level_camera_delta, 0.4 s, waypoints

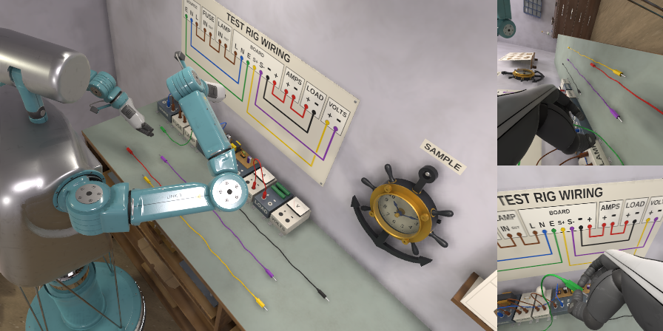R -37 732 937, -29 75 60, 95 16 26, 1, tips 18 35 106, 19 57 108, 7 45 64. L -237 999 1052, 42 83 37, -66 0 75, 16, tips 15 -25 124, 16 -69 125, 6 -43 74. Base. Camera 1136, 10 73 67, 99 -13 0

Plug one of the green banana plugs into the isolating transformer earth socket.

R425405585522468515499t500503499i500497498m500500501 L500500500500500500501t500500500i501499500m500500500 B500500500
